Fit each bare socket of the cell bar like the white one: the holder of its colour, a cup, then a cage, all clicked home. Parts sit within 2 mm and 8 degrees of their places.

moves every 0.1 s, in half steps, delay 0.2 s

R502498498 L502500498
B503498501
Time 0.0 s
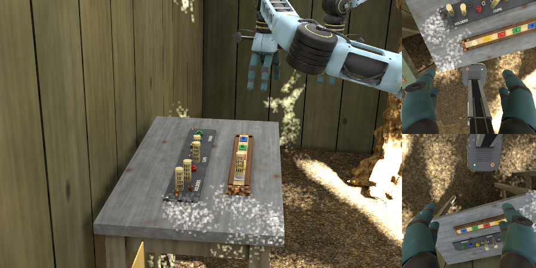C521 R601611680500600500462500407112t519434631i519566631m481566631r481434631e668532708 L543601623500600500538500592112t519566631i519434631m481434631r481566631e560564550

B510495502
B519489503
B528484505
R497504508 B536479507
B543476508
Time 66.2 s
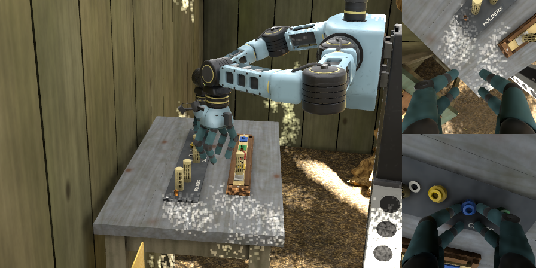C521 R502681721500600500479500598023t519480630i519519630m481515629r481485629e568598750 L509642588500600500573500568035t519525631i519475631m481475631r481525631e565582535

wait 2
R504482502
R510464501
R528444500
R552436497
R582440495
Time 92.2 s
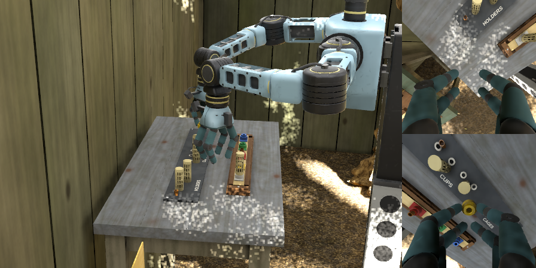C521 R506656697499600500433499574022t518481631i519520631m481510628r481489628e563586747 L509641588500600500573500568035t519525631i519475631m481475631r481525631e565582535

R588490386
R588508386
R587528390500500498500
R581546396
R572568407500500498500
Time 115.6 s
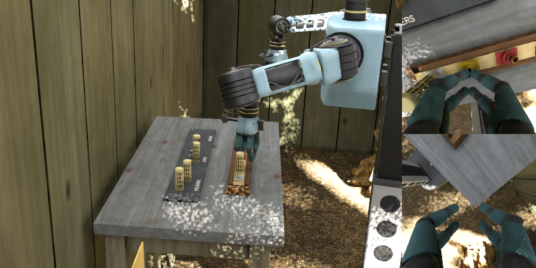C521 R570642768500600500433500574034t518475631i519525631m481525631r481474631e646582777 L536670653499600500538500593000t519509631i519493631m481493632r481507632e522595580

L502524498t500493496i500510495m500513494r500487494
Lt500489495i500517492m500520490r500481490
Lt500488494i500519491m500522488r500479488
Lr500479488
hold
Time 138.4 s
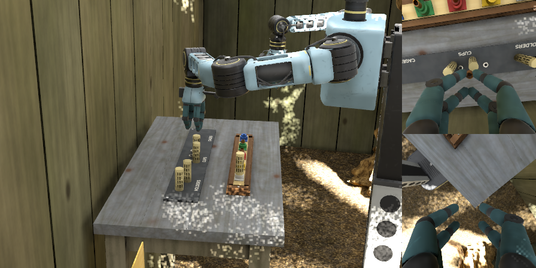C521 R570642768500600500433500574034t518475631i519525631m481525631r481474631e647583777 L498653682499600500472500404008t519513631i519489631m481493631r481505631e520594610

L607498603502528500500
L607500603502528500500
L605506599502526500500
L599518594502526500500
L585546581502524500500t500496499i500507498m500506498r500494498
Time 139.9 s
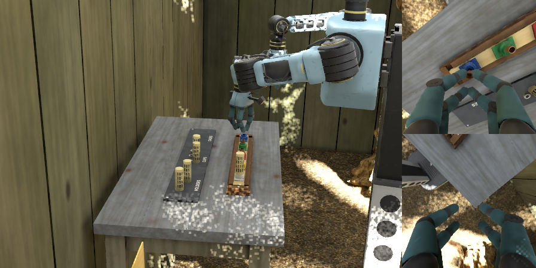C521 R570642768500600500433500574034t518475631i519525631m481525631r481474631e646583777 L535669719500600501439501421007t519512631i519489632m481492631r481505631e536601643

L502502496
L500504496
L500508496500500498500
L500508496
L502510496
L502508498
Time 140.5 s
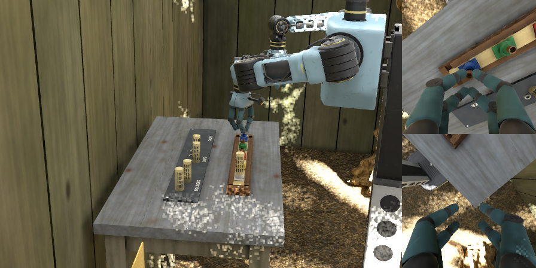C521 R570642768500600500433500574034t518475631i519525631m481525631r481474631e646583777 L535670719501600501439501421008t519512631i519489632m481492631r481505631e536602643

L502508498
L502508498
hold
hold
hold
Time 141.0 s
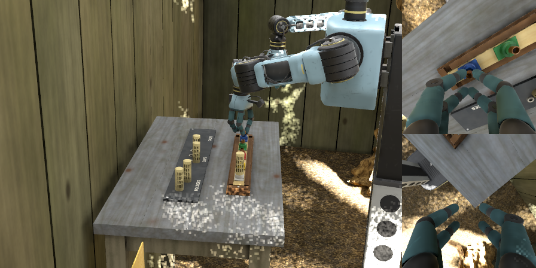C521 R570642768500600500433500574034t518475631i519525631m481525631r481474631e646583777 L535672719501600500439501421008t519512631i519489632m481492631r481505631e537603643

Lt500498499i500504498m500504498r500496498
Lt500499500i500501500m500501500r500499500
Lt500501500i500499500m500499500r500501500
Lt500503500i500497500m500497500r500503500
Lt500504500i500495500m500495500r500505500
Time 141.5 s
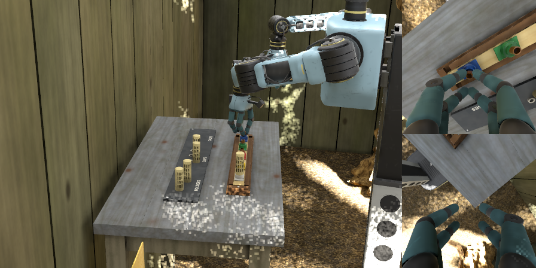C521 R570642768500600500433500574034t518475631i519525631m481525631r481474631e646583777 L535672719501600501439501421008t519513631i519489632m481492631r481505631e537603643

Lt500504500i500496500m500496500
Lt500501500m500495500r500508500
Lt500499500
Li500500499m500497500
hold
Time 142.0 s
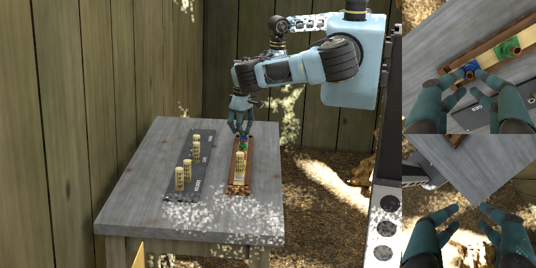C521 R570642768500600500433500574034t518475631i519525631m481525631r481474631e646583777 L535672719501600501439501421017t519517631i519484632m481487631r481511631e537603643

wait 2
L500496496
L500492498500500502500
L498486498
L498482498
L498480498
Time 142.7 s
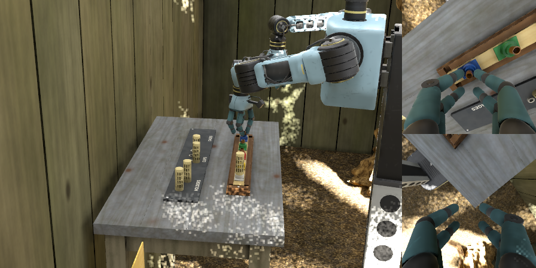C521 R570642768500600500433500574034t518475631i519525631m481525631r481474631e646583777 L535671719501600501439501421016t519516631i519484631m481484631r481515631e537602643

L500484498
L500488498
hold
hold
hold
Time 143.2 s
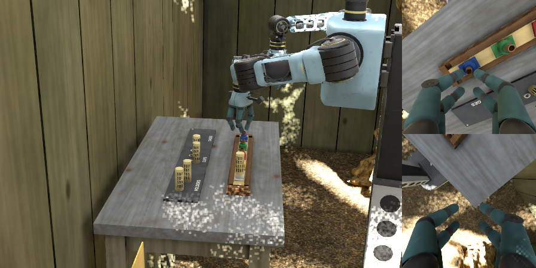C521 R570642768500600500433500574034t518475631i519525631m481525631r481474631e646583777 L534669719500600501439500421016t519516631i519484631m481484631r481515631e536601643

hold
hold
hold
L502498496
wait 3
Lt500495500i500505500m500505500r500494500
hold
Lm500505500
Lt500495500i500505500m500505500r500494500
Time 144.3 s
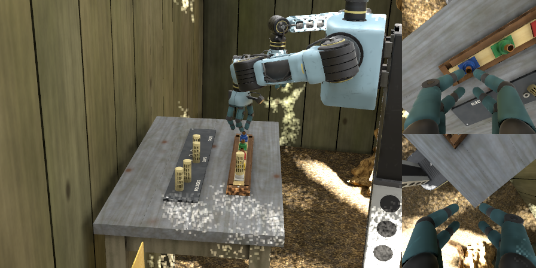C521 R570642768500600500433500574034t518475631i519525631m481525631r481474631e646583777 L534668719500600500439500421012t519514631i519486631m481486631r481513631e536601643

Lt500495500i500505500m500505500r500494500
Lt500495500m500505500
Lt500496500i500505500m500505500
Lt500498499i500503499m500504498r500495498
Lt500494497i500510496m500511495r500488495
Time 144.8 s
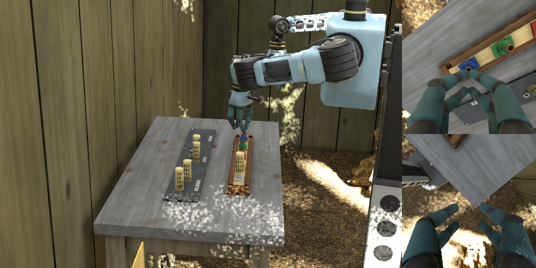C521 R570642768500600500433500574034t518475631i519525631m481525631r481474631e646583777 L534668719500600500439500421000t519506631i519492631m481492632r481506632e536601643

L502500498t500493497m500511495
Lt500496499i500505498m500506498r500493497
L502502498i500505498
L502504496t500497499r500495497
L502508496i500505497m500506497
L502512498t500497498i500505497
L502514498i500504497
L502518498t500494497i500511495m500512494r500487494
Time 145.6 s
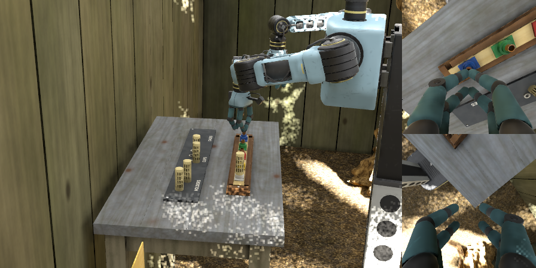C521 R570642768500600500433500574034t518475631i519525631m481525631r481474631e646583777 L534669719500600500439500421000t519506631i519493631m481493632r481506631e536601643

L502522498500500502500t500489495i500518491m500518490r500481490
L502522498t500488495i500519491m500520490r500479489
hold
Lm500520490
hold
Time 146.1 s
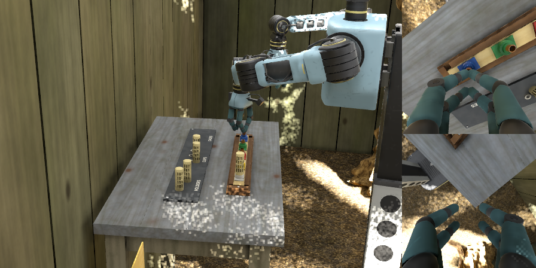C521 R571641768500600500433499574034t518475631i519525631m481525631r481474631e646582777 L534670719500600500439500421000t519505630i519493630m481494631r481505631e537602644

hold
L502504498t500491496i500516493m500516491r500483491
L502484496t500503499i500502497m500502496r500498496
L497458494t500516501i500486501m500486500r500515500
L489432487t500520501i500480501m500480500r500521500
L463426469
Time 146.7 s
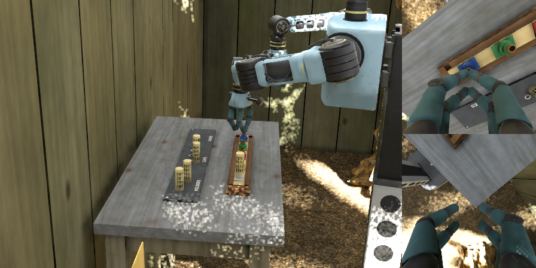C521 R570642768500600500433500574034t518475631i519525631m481525631r481474631e646583777 L534669719500600500439500421000t519507630i519494630m481493630r481506631e536601643

L434436452
L404456438
L388470432
L381486426t500501500
L379494422
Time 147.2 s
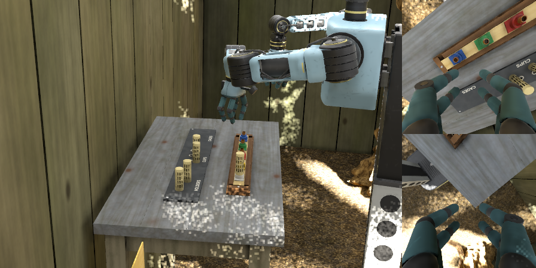C521 R570641768500600500433500574034t518475631i519525631m481525631r481474631e646583777 L523657712499600501439500421035t519525631i519474631m481474631r481525631e528595634

L383506424
L393516429
L417528443
L440532461
L468524477498500502500
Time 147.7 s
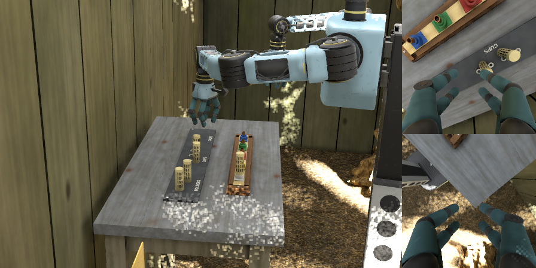C521 R570641768500600500433500574034t518475631i519525631m481525631r481474631e647583777 L498657698500600501439500421037t519526631i519474631m481474631r481526631e524595625

hold
L497504494
hold
hold
hold
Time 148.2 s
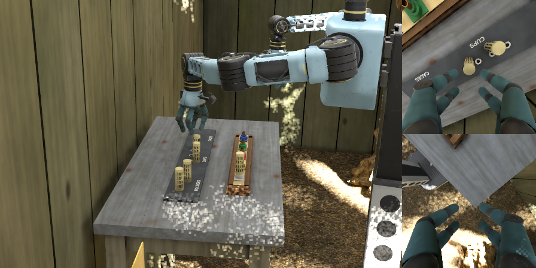C521 R570642768500600500433500574034t518475631i519525631m481525631r481474631e647583777 L492661694499600500439499421037t519526631i519474631m481474631r481526631e524596624

hold
L502510498
L502520498502500498500
L502530498
L502534496
L502530496
L502522498
